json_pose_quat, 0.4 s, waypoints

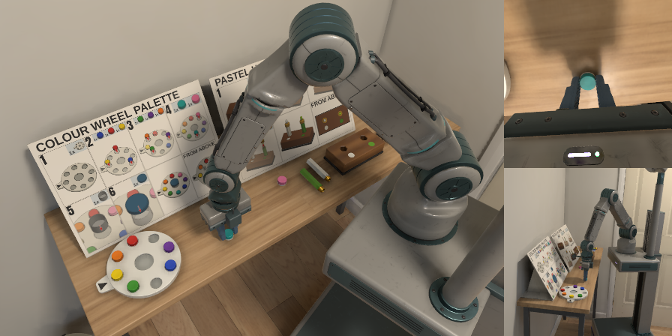R 412 262 24, -1 0 -100, -31 -95 1, 24. Base. Camera -2 668 893, 43 -52 -74, -77 -64 0
{"arm": {"position": [0.412, 0.262, 0.024], "rotation": [0.003, 0.988, -0.154, -0.003], "gripper": 0.024}, "base": [0.000, 0.000, 0.000]}

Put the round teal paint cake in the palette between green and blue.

{"arm": {"position": [0.411, 0.262, 0.062], "gripper": 0.000}}
